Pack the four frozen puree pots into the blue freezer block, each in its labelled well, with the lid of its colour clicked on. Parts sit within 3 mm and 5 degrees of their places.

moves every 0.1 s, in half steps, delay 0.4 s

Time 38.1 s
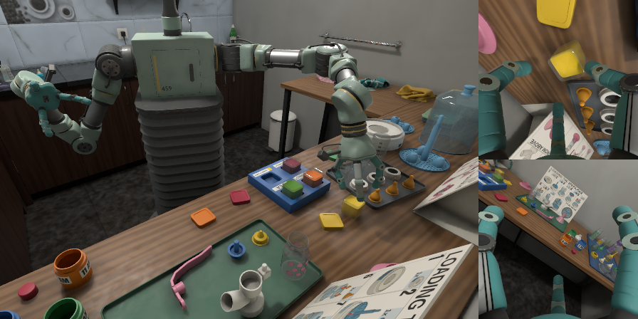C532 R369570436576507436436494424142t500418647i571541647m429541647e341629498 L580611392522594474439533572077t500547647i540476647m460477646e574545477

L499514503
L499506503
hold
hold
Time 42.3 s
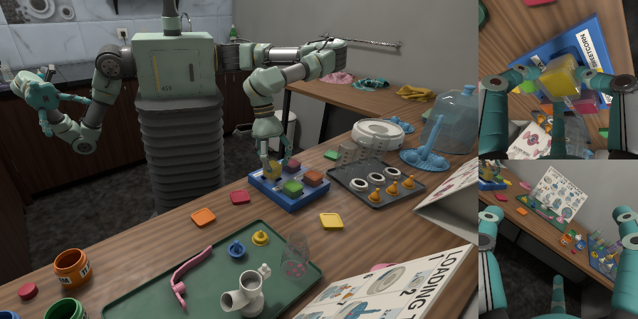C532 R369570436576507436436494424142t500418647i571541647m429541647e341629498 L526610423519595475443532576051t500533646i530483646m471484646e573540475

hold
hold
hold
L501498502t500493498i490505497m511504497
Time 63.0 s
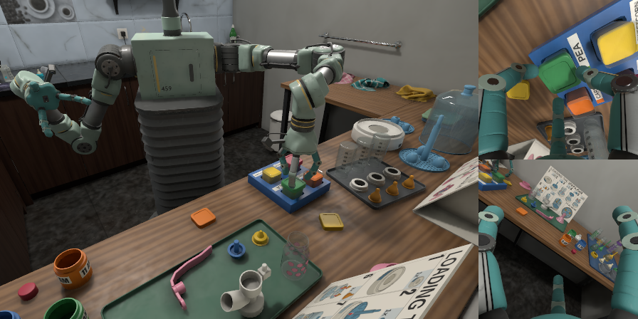C532 R369570435576507436436494424142t500418647i571541647m429541647e341629498 L540608405500600497437502578052t500533646i531482646m471483646e570544470

L498510501463480513500t500495499i495503498m506504498
L498518501473486509500t500498500i498501500m501501500
L499528503t500495498i494504498m506504498
L499532503t500501501i500500501m499499501
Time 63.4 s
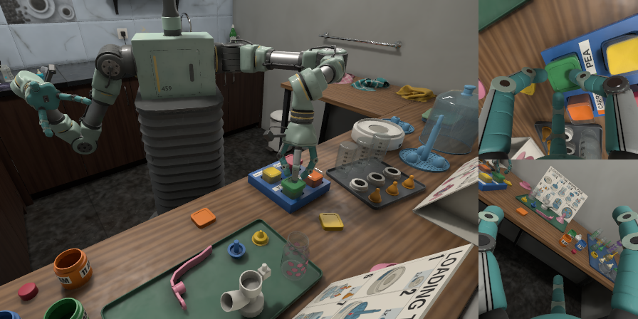C532 R369570436576507436436494423142t500418647i571541647m429541647e341629498 L539606404496596474427516567032t500524646i521488646m479488647e577549482

L499530503
L501530502
Lt500506503m495499502
hold
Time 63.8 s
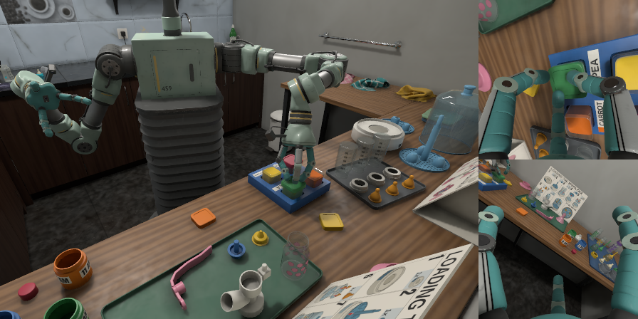C532 R369570436576507436436494424142t500418647i571541647m429541647e341629498 L539609403494591460421521558022t500519645i517490645m484490645e579553487

Lt500508504m494500503
Lt500509504m493500503
Lt500510505
L503510501504498500500t500511505m492500503
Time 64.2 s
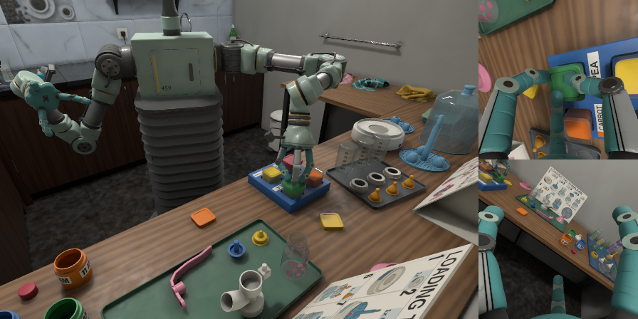C532 R369570436576507436436494423142t500418647i571541647m429541647e341629497 L539610403494591459421521558022t500517644i518490646m484489645e579554487

L500482500506498499500t500512505m491500504
L475464494509492495500t500523504i508495500m482495503
L431456483513486490500t500533502i515491500m474489501
L389458471509482488500t500532498i521488500m475486499
L363470466505482490500t500514498i518489500m486489498
L355484461497484495500t500501499i512493500m496494499
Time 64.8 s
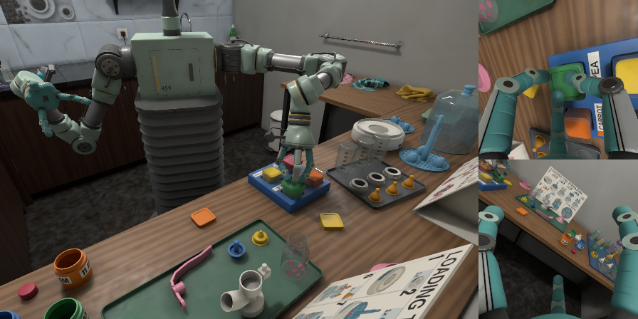C532 R369570436576507436436494424142t500418647i571541647m429541647e341629497 L539609403494591460421520558024t500519646i518490646m483490646e579553487

L355496461492484502500t500495500
L357502460491486508500m501500500
L358508462497488514500
L360516461507488515500
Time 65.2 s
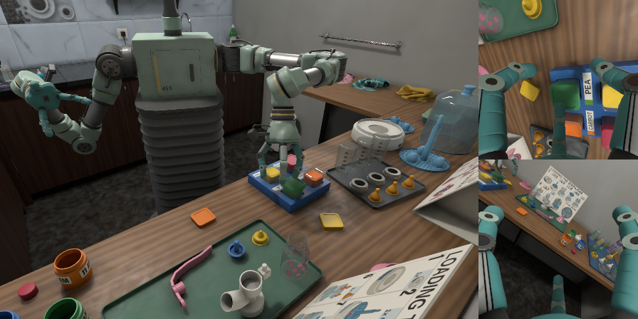C532 R369570436576507435436494424142t500418647i571541647m429541647e341629497 L526604399502594465417521552083t500555647i537478647m456477647e572548473

L361528460519488516500
L374544461531486512500
L394562468542486508500
L426570477546488503500
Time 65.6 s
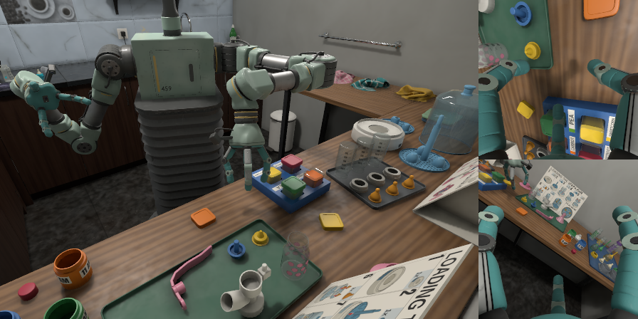C532 R369570436576507436436494424142t500418647i571541647m429541647e341629498 L503604392503592462413521544085t500551647i543475647m456475647e558548456

L457570486548492499500
L480552494540494497500
L495530499
L498510501
